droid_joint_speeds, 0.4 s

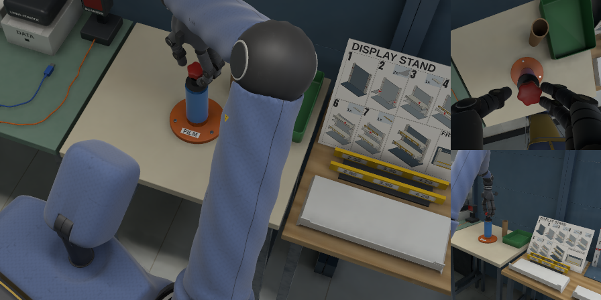R joints 152 -5 -127 102 -33 51 -63, 607 208 218, 0 -1 -100, -6 -100 1, 53, tips 0 -39 177, 15 37 178, -15 37 178. Torso joints 453. Camera -167 -453 1445, 44 31 -84, 62 -79 2

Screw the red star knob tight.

[0.21, -0.14, -0.29, 0.04, 0.59, 0.06, -1.79, 0.65, 0.000, 0.000, 0.000, 0.000, 0.000, 0.000, 0.000, 0.000, 0.000, -0.002]
